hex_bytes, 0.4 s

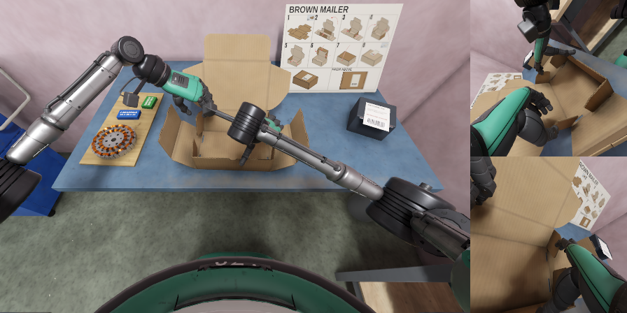R 62 449 341, 0 100 0, 52 0 86, 96, tips 15 -37 106, 20 130 107, 4 131 108, -13 131 104, -30 124 84. L -118 395 425, 3 97 24, -100 2 7, 31, tips 15 -24 124, 21 -70 125, 4 -70 125, -12 -70 122, -27 -72 109. Base. Head 0 52. Camera 1335, 0 83 55, 100 0 0

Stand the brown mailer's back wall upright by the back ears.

80080080080080080000080080080080C8097FF8008008008008008008008008007F88139558417FC82CBD98047CD7FB8008397FA80081880080083C8007FF838800800800800800800
